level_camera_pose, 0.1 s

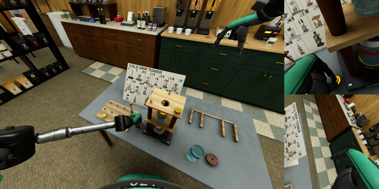R 369 179 455, 12 99 3, -32 1 95, 95, tips 15 -9 124, 24 102 126, 6 102 126, -10 40 66, -21 39 60. L -14 620 321, 23 97 -6, -28 1 -96, 0, tips 15 -37 124, 16 -57 126, 6 -43 75, -10 -40 66, -21 -39 60. Base. Head 0 43. Camera 1389, 0 72 70, 100 0 0
R592545364512599503468501595095t500500500i500500500m500500500r500500500l500500500 L496655330523597494472501404000t500500500i500500500m500500500r500500500l500500500 B500500500 E500500

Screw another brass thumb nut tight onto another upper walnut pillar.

R592545364512599503468501595096i500500499r500501499 L495656328523597494472500404000i500501500m500500501l501500500 E499499
